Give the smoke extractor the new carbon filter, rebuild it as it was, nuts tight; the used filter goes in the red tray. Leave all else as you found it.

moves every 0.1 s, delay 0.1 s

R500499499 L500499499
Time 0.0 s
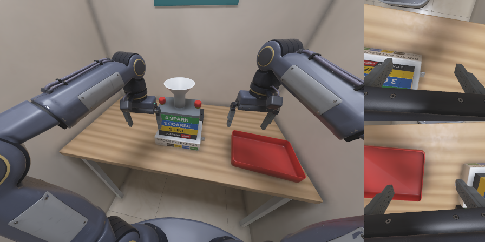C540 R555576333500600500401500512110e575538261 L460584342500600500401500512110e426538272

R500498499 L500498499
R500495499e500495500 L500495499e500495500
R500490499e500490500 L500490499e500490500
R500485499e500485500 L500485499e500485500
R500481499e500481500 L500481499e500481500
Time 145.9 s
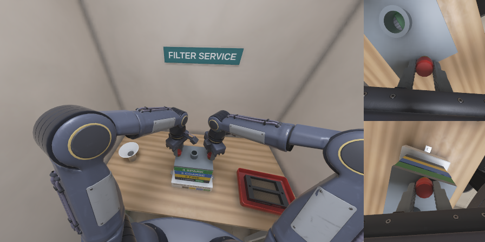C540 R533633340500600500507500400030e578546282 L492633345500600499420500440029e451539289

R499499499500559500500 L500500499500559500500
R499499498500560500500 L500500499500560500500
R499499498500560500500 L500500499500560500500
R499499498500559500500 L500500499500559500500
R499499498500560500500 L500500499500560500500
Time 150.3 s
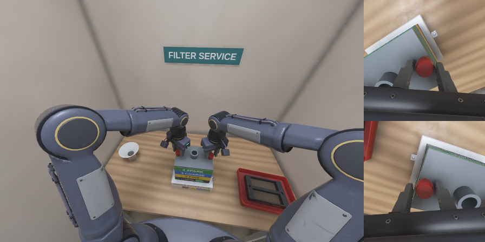C540 R533633340500600500412500452039e573543280 L493633345500600500412500548039e446540292

R500500499500440500500 L500500499500440500500
R500500499500441500500e512507506 L500499499500441500500
R500499499500441500500 L500499499500441500500
R500499499501441500500 L499499499500441500500
R500499499501439500500 L499499499500439500500
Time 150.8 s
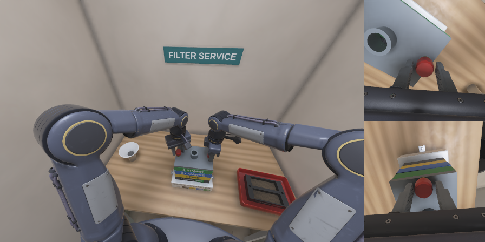C540 R533633340500600500506500400039e579547282 L493633345500600500419500441039e451539288

R500499499500441500500 L500500499500441500500
R500500499500441500500 L500500499500441501500e517498492
R499500499501443500500 L500500499500443501500
R499499499501451500500 L500499499501451500500
R499499499500461499485 L499499499501461500485
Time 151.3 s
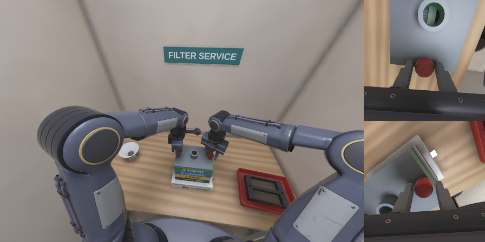C540 R533633340499600500591501459039e584550285 L493633345500600500515500401039e459538284

R500499499500477500500 L499499499500477500500
R500500499500490500500 L500500499500490500500
hold
hold
hold
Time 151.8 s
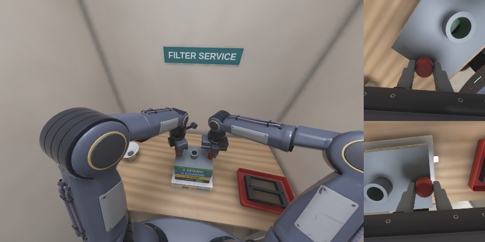C540 R533633340500600500599500488030e585551285 L493633345500600500543500410031e460538283

R500499499500500500493
R500499499500500500504 L499499499500500500492
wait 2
R500499499500525500500 L499499499500525500500
R500500499500550500500 L499500499500550500500
R500500499500561500500 L499500499500560500500
R500500499500560500500e492494496 L499500499500559500500
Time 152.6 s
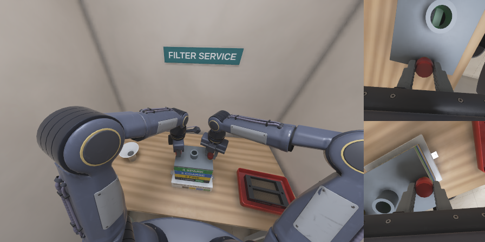C540 R533633340500600500576500435030e582549284 L493634345500600500486500401031e456538286

R500500499500561500500 L499500499500560500500
R501500498500560500500 L499500499500560500500
R501500498500560500500 L499500499500560500500
R501500498500559500500 L499500499500559500500
R501500498500560500500 L499500499500559500500
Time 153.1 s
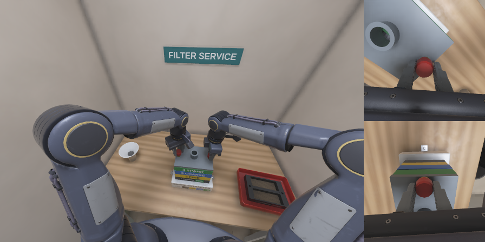C540 R533633340500600500474500403030e577545281 L493634344500600500405500470031e449539289

R501500497500560500500 L500500500500560500500
R501500497500561500500 L500500500500560500500
R500500497499560500500 L500500500500559500500
R500500497499560500500 L500500500500560500500
R500500497499559500500 L500500499500559500500
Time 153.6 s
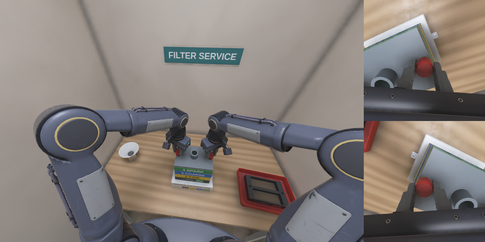C540 R533633340500600501402500481030e571543279 L492634344500600500431500573031e444541293

R500500497499561501500 L500500499500560500500
R500500497500561501500 L500500499500561500500
R499500497500560501500 L501500499500560500500
R499500497500560501500 L501500499500560500500
R499500497500560501500 L501500499500559500500
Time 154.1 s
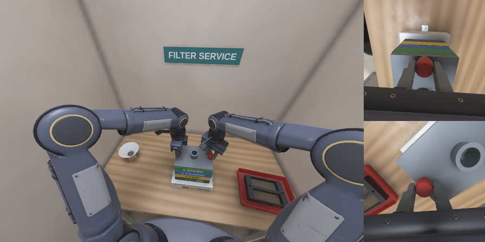C540 R534634340501600500441500581030e566540277 L492634344500600500536500593031e439543297

R499500497500561501500 L500500499500561500500
R498500497500560501500e493498498 L500500499500560500500
R498500498500558501500 L500500498500558500500
R498500498500551500500 L500500498500551500500
R499500498500539500510 L500500498500539500510
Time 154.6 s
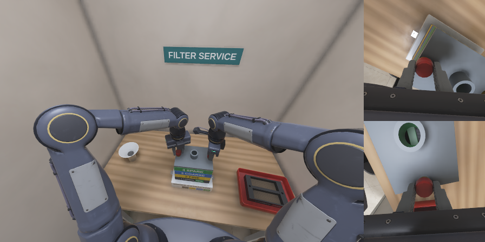C540 R534634340500600500542500591030e561539275 L492634345500600500599500514031e434546300

R499500498501523500509 L500500498500523500509
R499500498500510500500 L500500498500510500500
hold
R500499500
hold
